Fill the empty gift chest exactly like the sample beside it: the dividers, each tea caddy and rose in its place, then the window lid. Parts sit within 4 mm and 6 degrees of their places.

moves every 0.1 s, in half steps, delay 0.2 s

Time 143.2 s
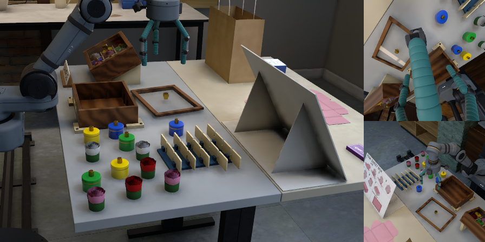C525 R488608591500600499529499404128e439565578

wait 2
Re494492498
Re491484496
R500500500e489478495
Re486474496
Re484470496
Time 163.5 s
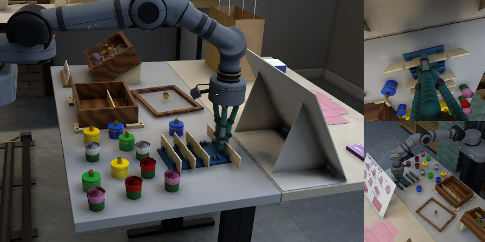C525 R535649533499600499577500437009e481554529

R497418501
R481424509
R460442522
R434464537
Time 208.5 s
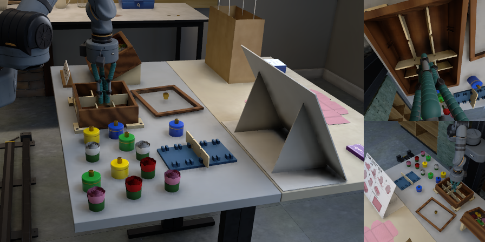C525 R442645592500600500567500574009e430523561

R500518500
R500512500
hold
hold
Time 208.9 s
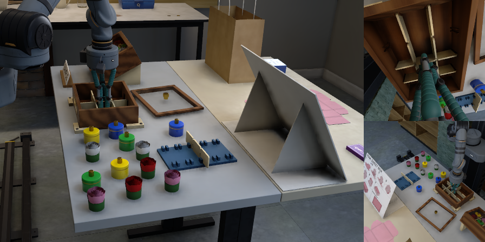C525 R442649592500600500567500574009e430525563

R501504498500500500511
hold
hold
hold
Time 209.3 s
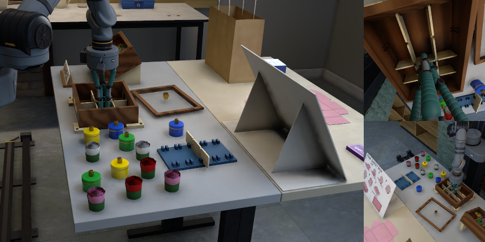C525 R442649592500600500567500574012e431525563

hold
hold
hold
hold
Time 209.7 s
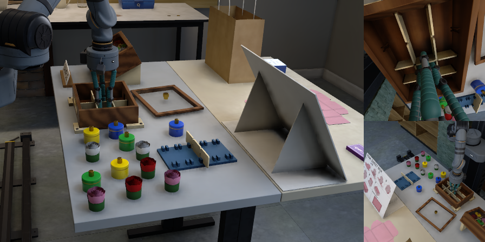C525 R442650592500600500567500574020e431526563

hold
hold
R499480502
R499458502
R501438498
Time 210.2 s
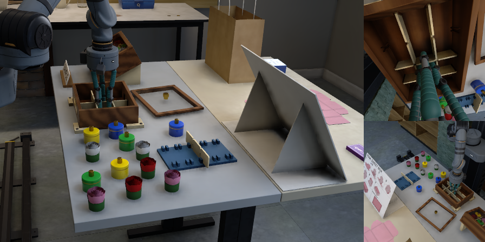C525 R442649592500600500567500574020e430524563

R504428495499500502503
R516440487499506502500
R529462478498512499500
R537480470498522499500
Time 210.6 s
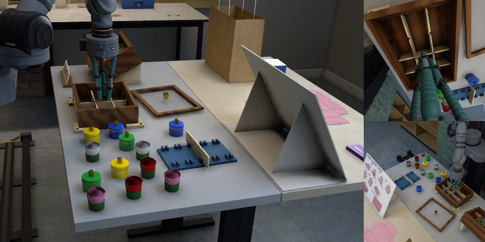C525 R443635591500600501567500574023e429516555

R539492469500532500500
R539500469500536500500
R537502468500538500500
R537504470500538500500
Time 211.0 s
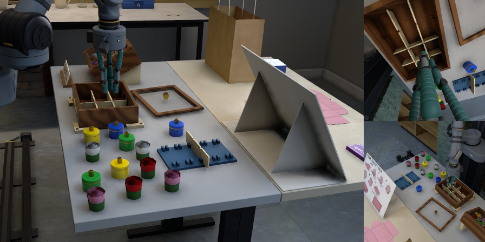C525 R450631585500600500580500560023e432514549

R537506468498536499500
R537506468498536499500
R537504470500536500500e518510477
R537504470500536500500
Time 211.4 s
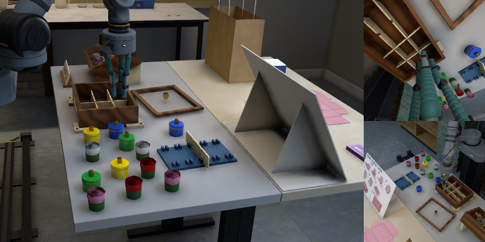C525 R458632577500600500594500535023e436515545

R537504468500536500500
R539504469500536500500
R537506470500536500500
R537506470498536499500
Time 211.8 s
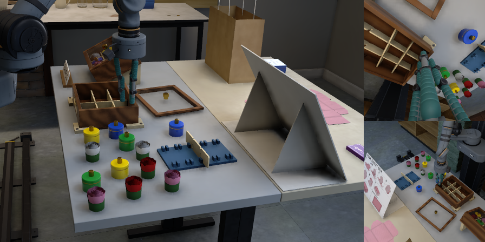C525 R467633571500600500600500507023e441517541

R537504470498536499500
R537504468501536498500
R537504468501536498500
R537504468500536500500
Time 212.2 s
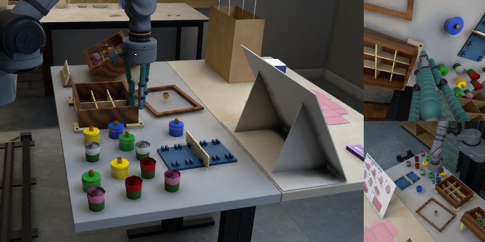C525 R475634564500600499598500479023e445518537

R537506470500536500500
R537506470500538500500
R537504468498538499500
R537504468498536499500
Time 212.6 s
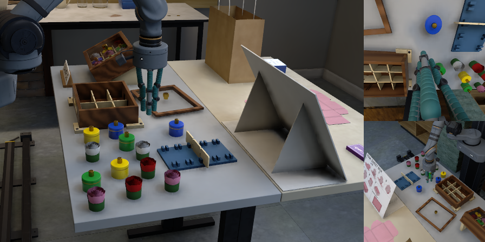C525 R483636557500600500588500453023e450520533

R537506470500536500500
R537504470501536498500
R537504468501536498500
R537504468498536499500
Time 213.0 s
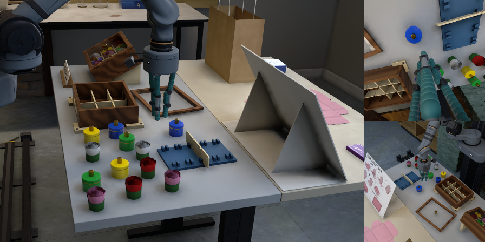C525 R491637550499600499571500430023e455523529

R537506470498536499500
R537506470500536500500
R536504467500536500500
R537504468501536498500
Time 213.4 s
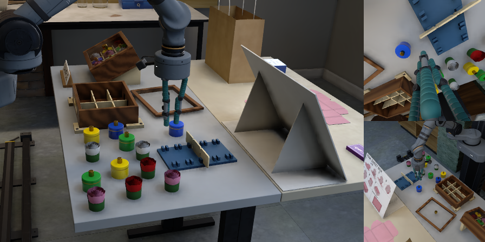C525 R499638543499600499549499413023e460526525

R537504470501536498500
R537504470498536499500
R537506470498536499500
R538506471500536500500
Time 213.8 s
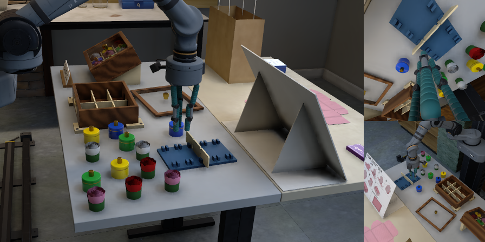C525 R507638536499600499522500402023e464529522

R537504470500536500500
R534504471499532497500
R528504475499528497500
R517502485500516500500
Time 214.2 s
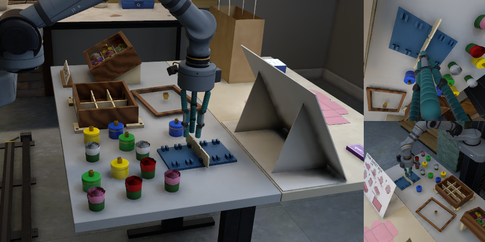C525 R515640529499600499495499400023e469533519

hold
hold
hold
R498510499
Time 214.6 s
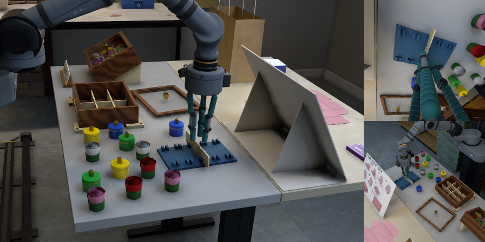C525 R518640527499600499484499401023e470535518

R498522499e502514496
R500530500e503518497
R501530498e509520499
R500528500e506516500
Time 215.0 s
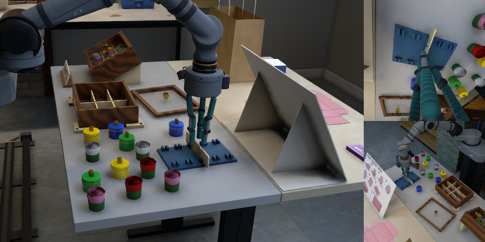C525 R518643527499600499485499401023e471537517

R499524502e504516500
R499514502
hold
hold
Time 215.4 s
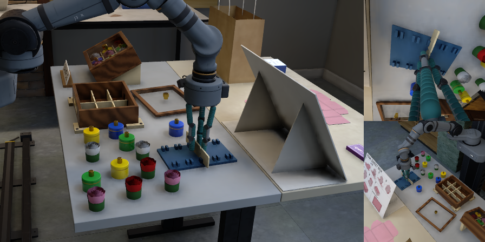C525 R518649527499600499485499401023e472541518

R501500498500502500477
hold
R500500500
hold
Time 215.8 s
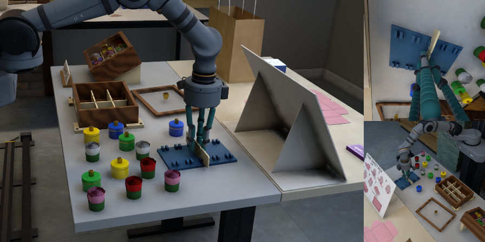C525 R518649526499600499484499401020e472541517

hold
hold
hold
hold
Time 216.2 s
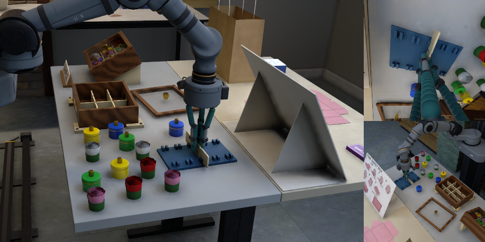C525 R518649527499600499484499401009e472541517

R500480500
R500458500
R500434500
R496422505500498500500
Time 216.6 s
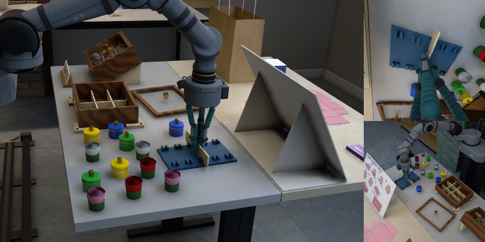C525 R518646527499600499484499401009e471538517

R479430519500494500500
R462446538497488501500
R448466552497478501500
R437484562498468499500
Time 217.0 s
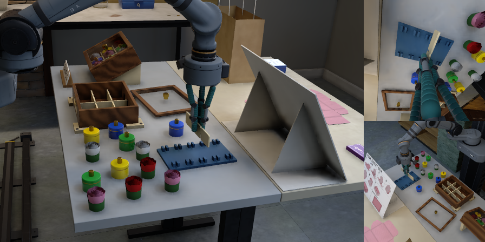C525 R515631529500600499487499401009e464527519

R433494565500464500500
R431496564500464500500
R433498565500464500500
R433498565500464500500
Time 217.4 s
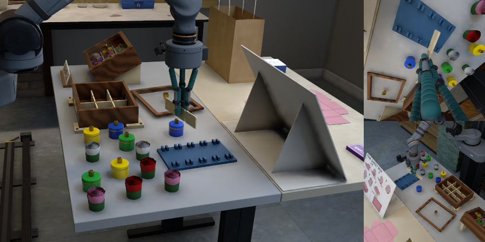C525 R502627543501600498511498401009e455520526

R433496565498464499500
R433496565498464499500
R433496565500464500500
R433498565500464500500
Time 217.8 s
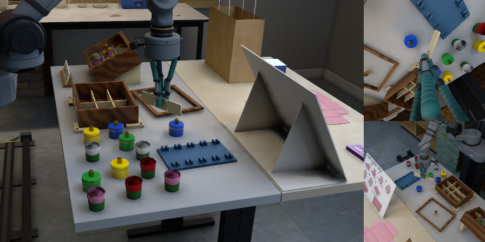C525 R487627557504600498538496408009e446515534

R431498564500464500500
R431498564500464500500
R433496565501464498500
R433496565499464497500
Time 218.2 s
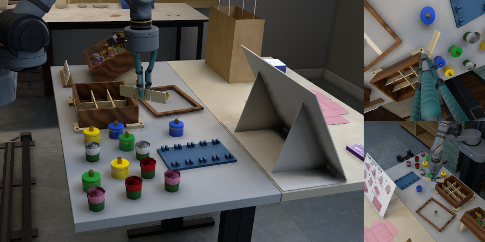C525 R472626572505600498562496422009e438513542

R433496565498464499500e464500533
R433498565500464500500
R433498565500464500500
R433496565500464500500
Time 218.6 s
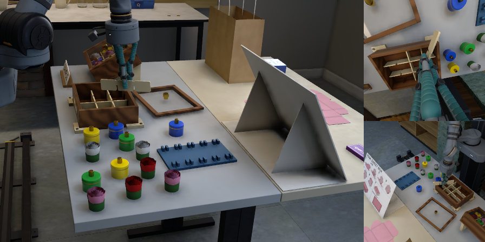C525 R458625586507600499581493442009e430512550

R433496565500464500500
R438498560501464498500
R449498548501472498500
R464498533500482500500
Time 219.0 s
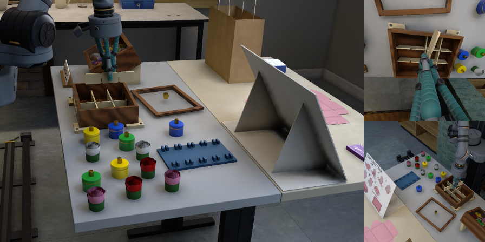C525 R443625601508600501594493467009e423513559

R482500516500490500500
hold
R500500500
hold
